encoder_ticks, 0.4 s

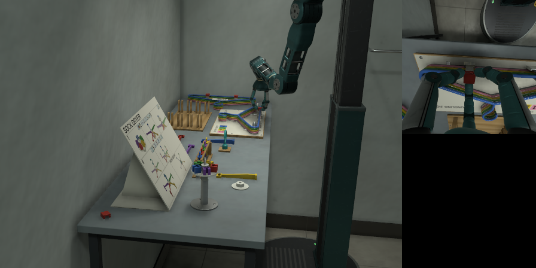R joints 61 14 94 -32 -84 -126, 234 -392 911, 2 0 -100, 48 88 1, 24, tips 0 -19 152, 18 11 152, -18 10 151. Torso joints 783. Base. Camera 278 2037 1528, 10 -95 -30, -99 -11 1
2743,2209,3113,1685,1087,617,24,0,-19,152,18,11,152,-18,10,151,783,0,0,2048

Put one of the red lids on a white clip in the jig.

2743,2205,3096,1684,1106,629,9,0,-8,147,3,2,143,-3,5,144,783,0,0,2048
